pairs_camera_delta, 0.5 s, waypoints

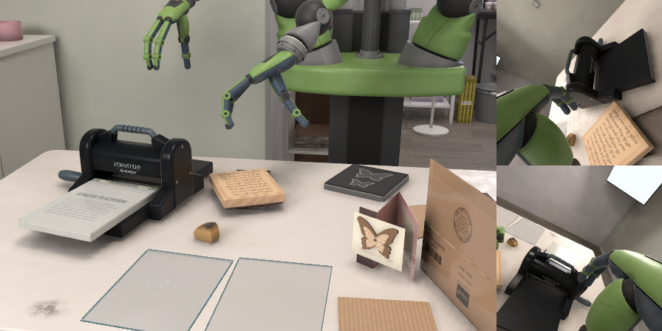R -178 -234 1390, -7 98 18, -45 13 -88, 118, tips 16 -27 141, 23 110 144, 6 110 144. L 41 -84 1243, 5 99 -9, 97 -2 23, 118, tips 15 39 135, 23 -121 137, 6 -122 137. Camera 1225, -1 -94 -33

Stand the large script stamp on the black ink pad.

R: position x=+0 y=+0 z=+0 thumb thumb_x=+0 thumb_y=+1 thumb_z=+1 index index_x=+0 index_y=+0 index_z=+0 middle middle_x=+0 middle_y=+0 middle_z=+0 | L: position x=+28 y=-49 z=+13 rotation rx=+7.4 ry=-0.2 rz=+0.5 thumb thumb_x=+0 thumb_y=+0 thumb_z=+0 index index_x=+0 index_y=-1 index_z=-1 middle middle_x=+0 middle_y=-1 middle_z=+0
